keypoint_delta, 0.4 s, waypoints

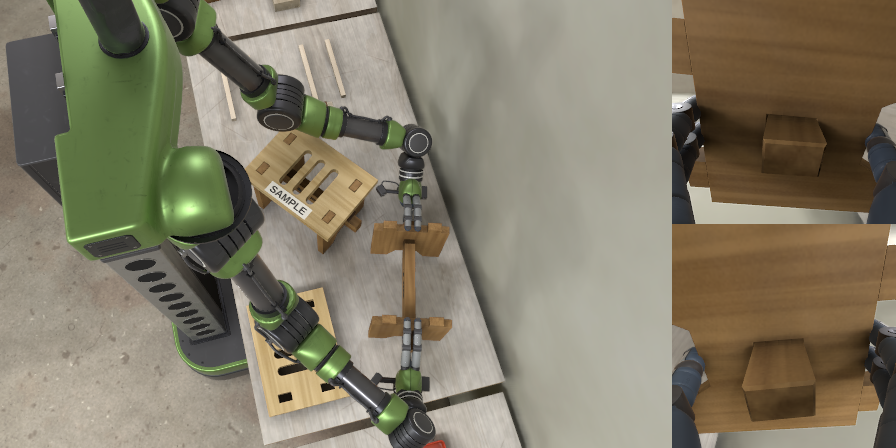R 181 1400 275, 5 0 100, -1 -100 0, 124, tips 0 -73 146, 12 69 147, -12 69 147. L 192 1406 508, -6 -3 -100, 0 100 -3, 125, tips 0 75 145, 12 -68 147, -12 -68 147. Base. Camera 1535, 1 93 36, 100 -1 0

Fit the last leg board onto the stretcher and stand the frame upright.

R499498506499487498502516500t500539506i500473504m500471504 L498496476500485501500515499t500463507i500529504m500531504 B500500500
